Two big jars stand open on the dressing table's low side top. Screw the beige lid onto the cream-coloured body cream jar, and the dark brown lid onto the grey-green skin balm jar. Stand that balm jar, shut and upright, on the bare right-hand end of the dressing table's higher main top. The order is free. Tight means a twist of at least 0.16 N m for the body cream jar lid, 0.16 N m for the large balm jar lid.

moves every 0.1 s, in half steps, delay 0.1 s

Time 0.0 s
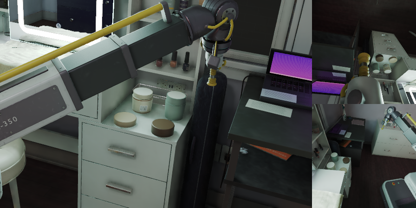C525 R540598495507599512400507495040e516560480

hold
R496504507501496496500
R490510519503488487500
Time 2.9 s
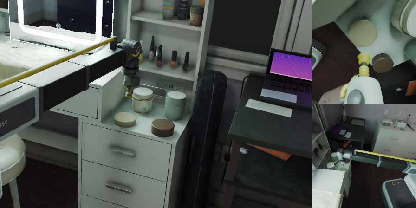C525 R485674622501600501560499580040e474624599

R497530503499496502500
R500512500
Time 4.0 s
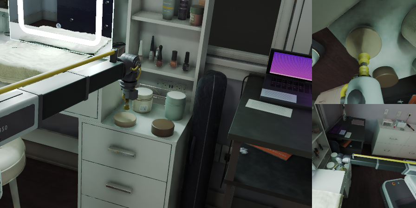C525 R484689623500600500559500581000e473639600

R500536500
R500524500
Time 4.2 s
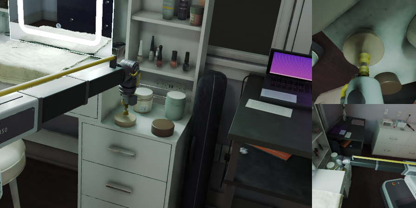C525 R484693623500600500559500581000e473642600

hold
hold
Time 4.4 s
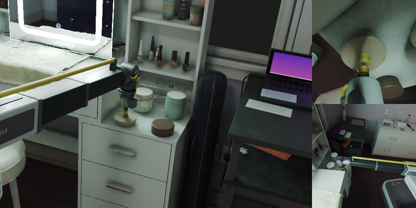C525 R484695623500600500559500581000e473643600

R500494500
R500478500
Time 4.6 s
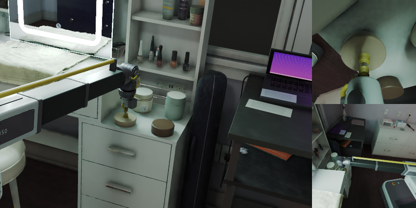C525 R484695623500600500559500581000e473643600

R500452498500498500500
R500432498500494500500
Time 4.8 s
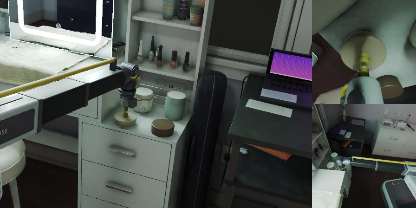C525 R484692623500600500559500581000e473640600

R500412502500478500500
R504404507500458500500
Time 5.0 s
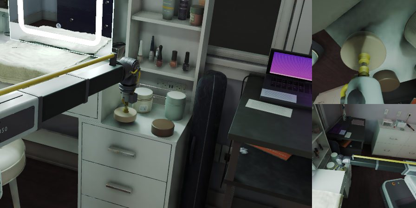C525 R484685623500600500556500583000e473632600

R515408527500434500500
R527426551500418500500
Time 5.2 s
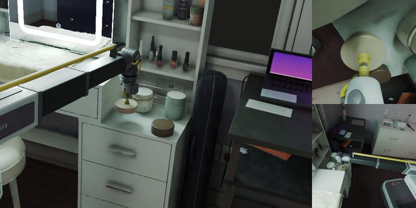C525 R485675624500600500541500591000e474624602

R539456575500410498500
R545478588500406498500
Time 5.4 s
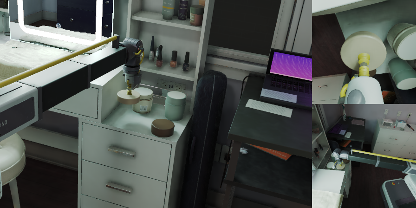C525 R488668630500600500513500599000e478619609

R544496584500408500500
R537500571500414500500
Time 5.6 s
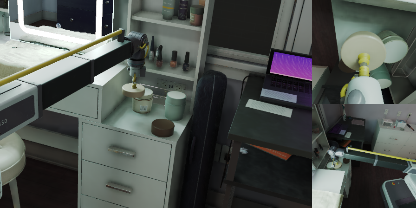C525 R492667639500600500480500598000e483618618

R527500551500430500500
R519500534500452500500
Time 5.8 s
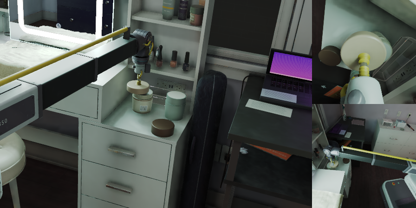C525 R495667644500600500459500591000e484618622

R510500516502476500500
R503500505502492500500
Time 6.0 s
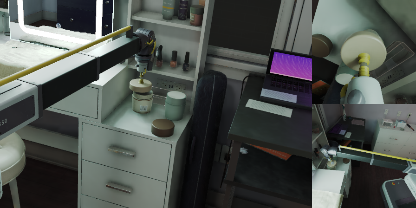C525 R497667648500600500443500582000e486618626

hold
hold
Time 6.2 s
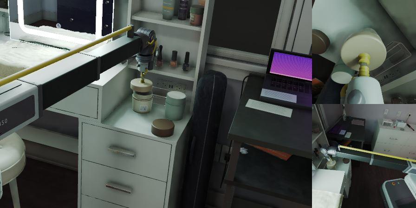C525 R498667649500600501440500580000e487618626

R505504511
R512510522
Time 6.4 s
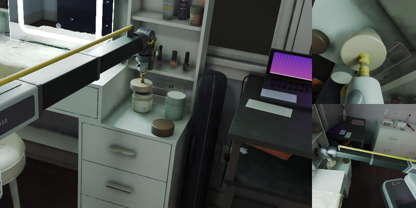C525 R498667649500600501440500580000e487618626

R513522526
R509532520
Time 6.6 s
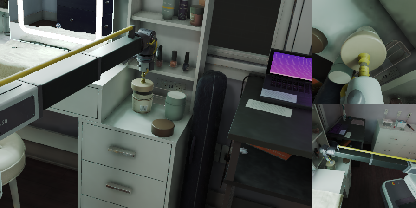C525 R499668651500600500440500580000e488619628

R505536511
R501532504
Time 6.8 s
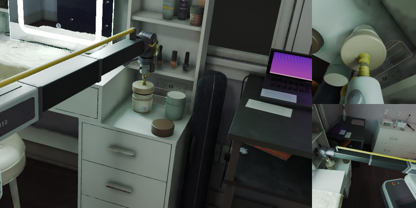C525 R500672653500600500440500580000e489622630

R500528500
R500528500500502500500
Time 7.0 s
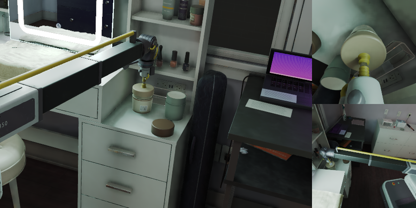C525 R500675653500600501440500580000e489626631

R500524500500516500500
R500520500500532500500
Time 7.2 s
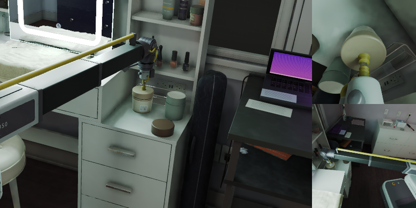C525 R500677653500600501443500582000e489628631

R500526498498540500500
R500528498498546500500
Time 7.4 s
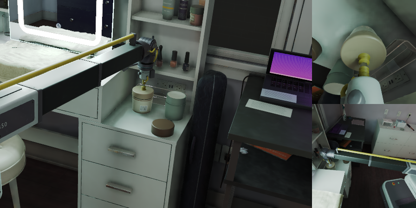C525 R500677653500600501452500588000e489628631

R500526498500560500500
R500522498500578500500
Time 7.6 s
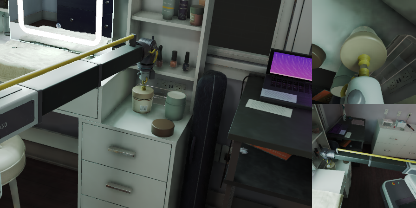C525 R500678653500600500472500596000e489629631

R500520498500596502500
R500520498500606502500
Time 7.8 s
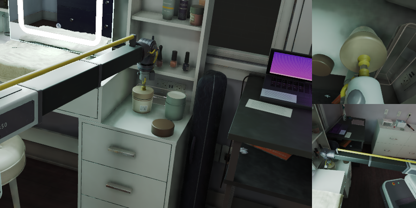C525 R500678653500600501503499600000e489629631

R500520498500610500500
R500518498498612500500
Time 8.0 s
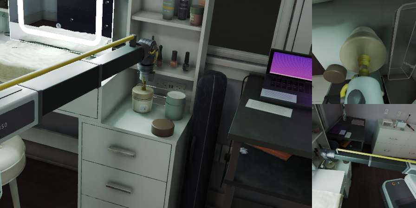C525 R500678653500600501540499592000e489629631

R498518500499612502500
R498518500500612502500
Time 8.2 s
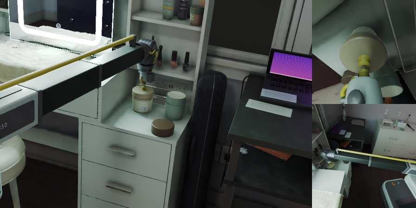C525 R500679653500600500564500577000e489629631

R498518500500612500500
R498516500500614500500
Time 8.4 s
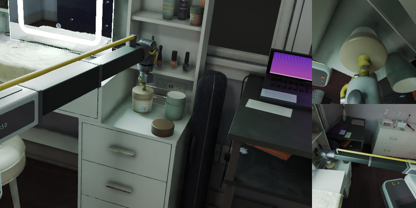C525 R500679653500600501588500548000e490629631

R498516500500614500500
R498516500500610502500
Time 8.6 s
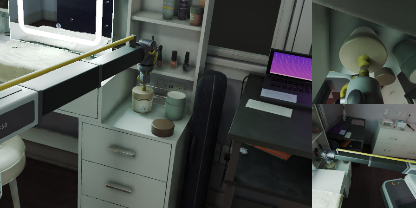C525 R500679653500600500600500501000e489629631

R499516502500610502500
R500514502500610500500
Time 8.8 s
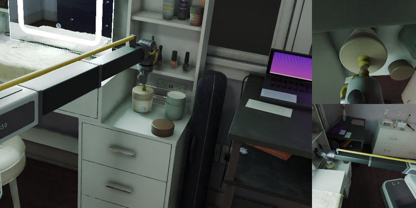C525 R500679653500600501596500473000e489630631

R500514502500612500500
R500514502500614500500
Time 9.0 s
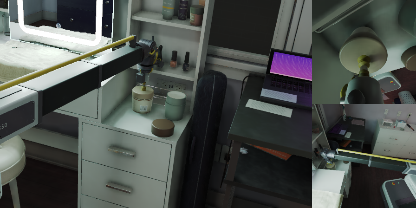C525 R500679653500600500573500432000e489630631

R500514502500612502500
R500514502500612502500
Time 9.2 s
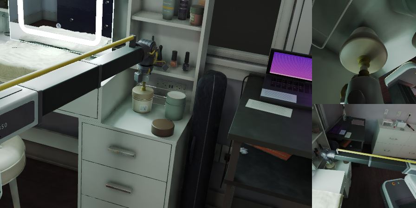C525 R500679653500600500551500414000e489630631

R500514502500610500500
R500512502500612500500
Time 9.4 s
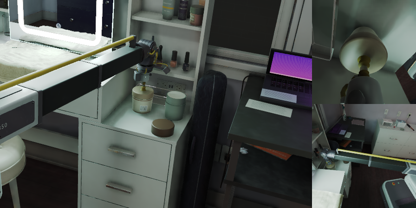C525 R500679653500600500506500400000e489630631

R500512502500612500500
R500512502500608500530
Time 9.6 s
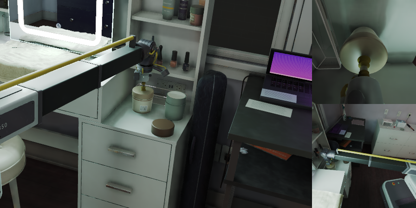C525 R500679653500600500468500405000e489630631

R500512502500590500500
R500512502500568500500
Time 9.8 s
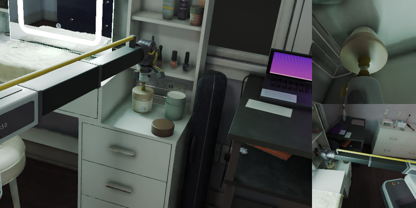C525 R500679653500600500440500420040e489630631

R502512501500538500500
hold
